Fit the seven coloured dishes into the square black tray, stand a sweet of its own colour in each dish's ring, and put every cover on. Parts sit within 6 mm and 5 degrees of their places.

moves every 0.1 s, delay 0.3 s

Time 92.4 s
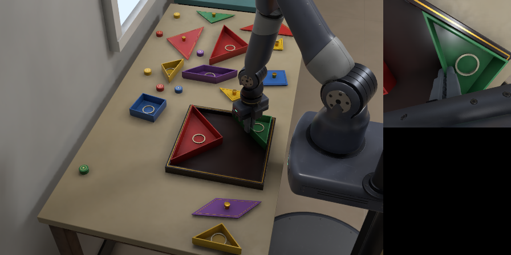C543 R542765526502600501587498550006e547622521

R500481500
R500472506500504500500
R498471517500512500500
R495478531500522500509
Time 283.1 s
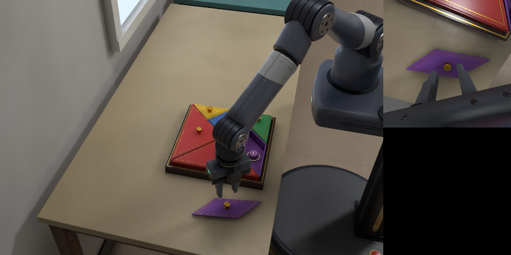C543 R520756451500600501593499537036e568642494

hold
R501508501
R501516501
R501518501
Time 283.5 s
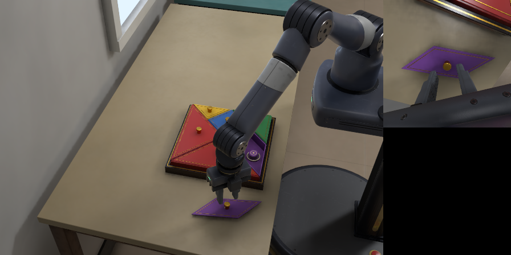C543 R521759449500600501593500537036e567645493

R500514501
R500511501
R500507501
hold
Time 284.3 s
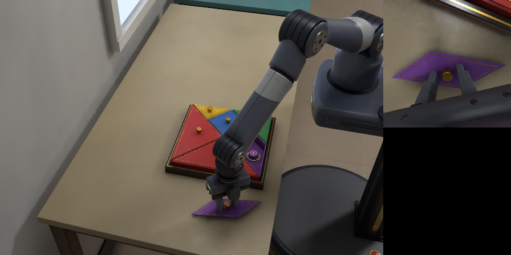C543 R520768449500600500593500537036e565651491

hold
hold
hold
hold
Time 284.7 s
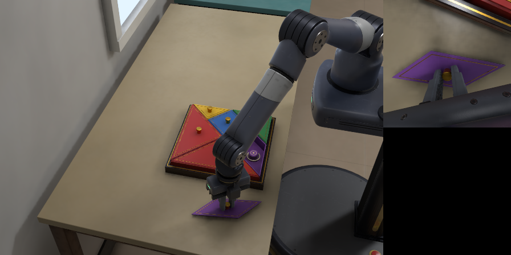C543 R521768449500600501593500537017e565650491

hold
R501493500
R501485501
R502469504500497500500
R505457509500493500500
R510459520500484500500
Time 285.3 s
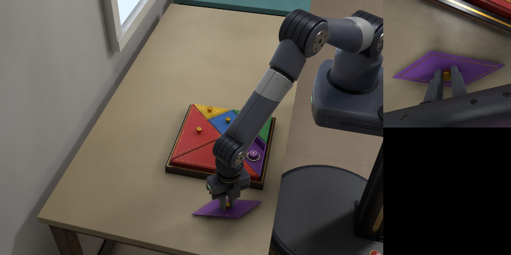C543 R521767449500600501593499537016e565650491

R515469530500475500500
R518481536500470500500
R520490539500467500500
R521496541500466500500
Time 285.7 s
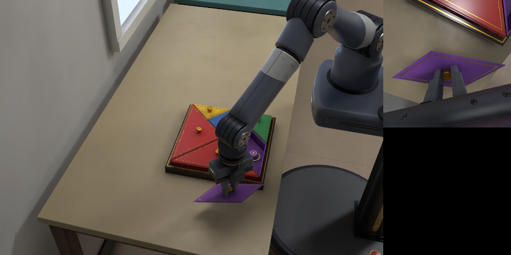C543 R523752454500600500588500548016e570637497

R521498541501465500500
R521500541501465500500
R521500541500466500500
R520501540500467500500
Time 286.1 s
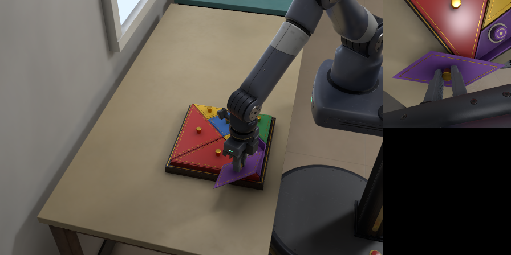C543 R530747470499600500555501583016e574625506

R519502537501468500500
R515505530501474500500
R511507523500481500500
R507506513500489500500
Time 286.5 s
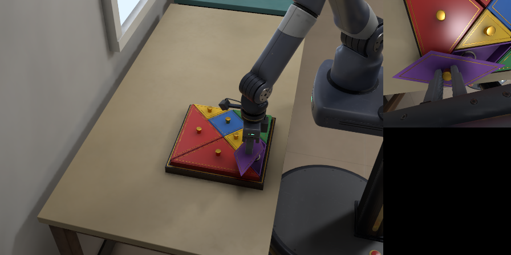C543 R539747488499600499507501600016e577617515

R503502505
hold
hold
R501511501
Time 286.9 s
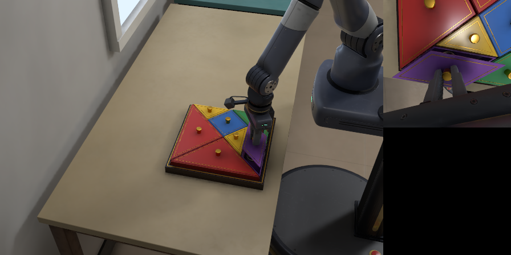C543 R544750498499600499478500597016e577616518

R501522501500500499500
R500520500
R500511500500500500500
R501505501
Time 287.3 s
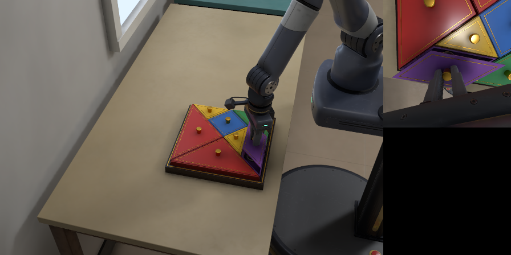C543 R544752498499600500477500597016e576617518

R501503501
hold
hold
R501500501500500500510
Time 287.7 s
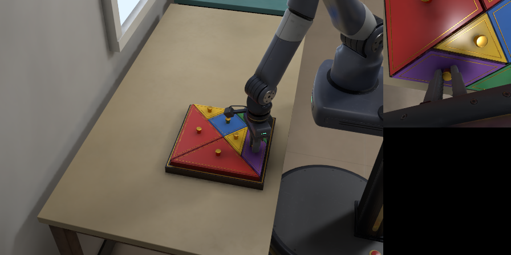C543 R544758498500600500477500597016e572621515

R501500501500500500509
hold
hold
R500498501
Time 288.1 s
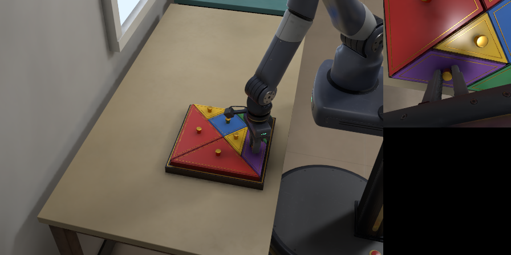C543 R544759498500600500477500597024e572622515

R500491501
R500482500500500500540
R501472500500500500540
R499464500500500500540
R494459497500500500535
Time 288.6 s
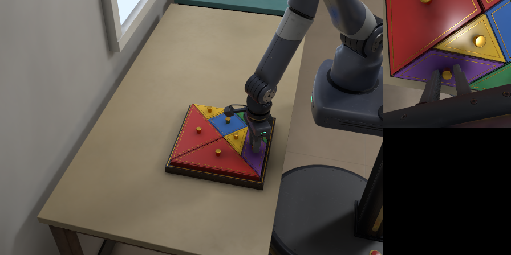C543 R543756498500600500477500597025e573621516

R488458493
R484460491
R482465490
R482472490
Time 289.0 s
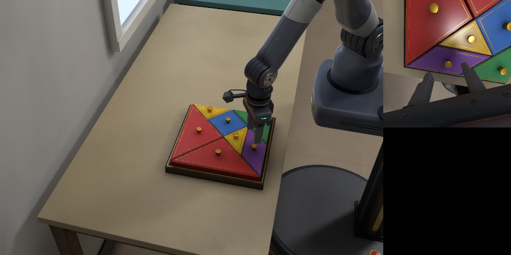C543 R542741496500600500477500597058e581612521

R485479492
R491489496
R497496499
hold
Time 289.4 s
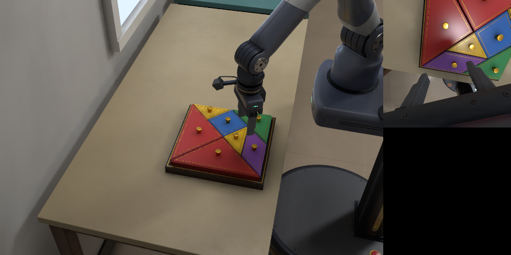C543 R534727492500600500477500597070e586609524

hold
hold
hold
hold
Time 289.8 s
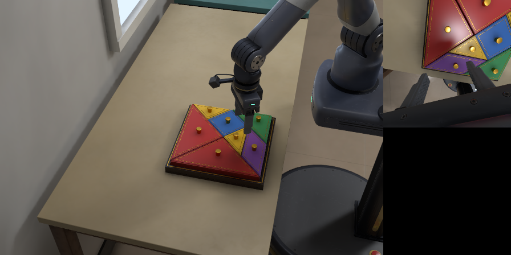C543 R532725491500600500477500597070e586609524

hold
hold
hold
hold
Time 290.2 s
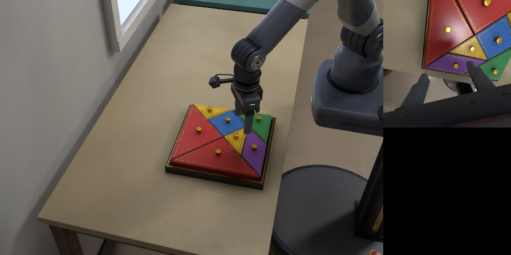C543 R532725491500600500477500597070e586609524

hold
hold
hold
hold
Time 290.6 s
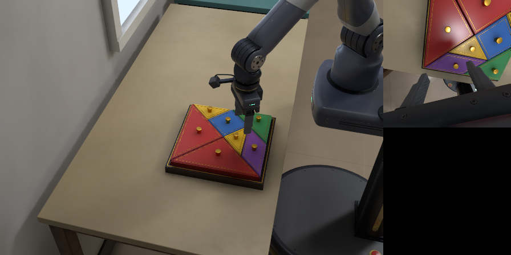C543 R532725491500600500477500597070e586609524

done
